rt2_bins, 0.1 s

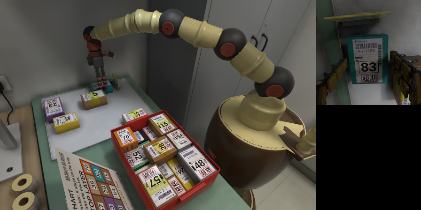R 643 -553 62, 0 0 -100, -15 99 0, 91. Base. Camera 657 395 672, -28 -71 -65, -94 33 5

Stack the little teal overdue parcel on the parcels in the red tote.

0 128 128 128 128 128 128 110 128 128 128
